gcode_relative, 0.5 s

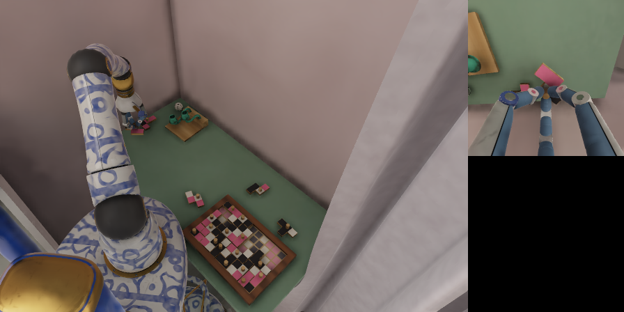R 585 173 846, 1 1 -100, -29 96 0, 7, tips 0 -12 146, 11 6 146, -9 5 146. Base. Camera -306 -267 1784, 64 4 -77, 10 -99 3

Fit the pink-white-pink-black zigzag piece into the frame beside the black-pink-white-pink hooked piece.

G91 G1 X-34.1 Y-94.8 Z53.4 A-0.3 B0.1 C-44.0 S0.0
